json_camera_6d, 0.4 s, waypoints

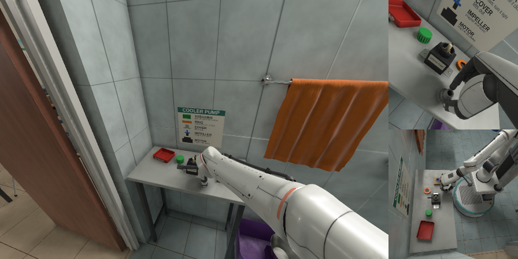R 55 263 676, 0 87 50, 14 -50 86, 15, tips 21 41 177, 22 91 178, 9 63 90, -14 60 81, -31 59 73. Camera 586, 0 -89 -46
{"arm": {"position": [0.055, 0.263, 0.676], "rotation": [-0.990, -0.070, 0.122, 0.141, -0.496, 0.857], "gripper": 0.015, "thumb": [0.021, 0.041, 0.177], "index": [0.022, 0.091, 0.178], "middle": [0.009, 0.063, 0.090], "ring": [-0.014, 0.060, 0.081], "little": [-0.031, 0.059, 0.073]}}

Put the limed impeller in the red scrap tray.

{"arm": {"position": [0.050, 0.205, 0.655], "rotation": [-0.990, -0.070, 0.122, 0.141, -0.497, 0.856], "gripper": 0.027, "thumb": [0.021, 0.033, 0.177], "index": [0.022, 0.100, 0.178], "middle": [0.009, 0.062, 0.100], "ring": [-0.014, 0.057, 0.091], "little": [-0.030, 0.055, 0.083]}}
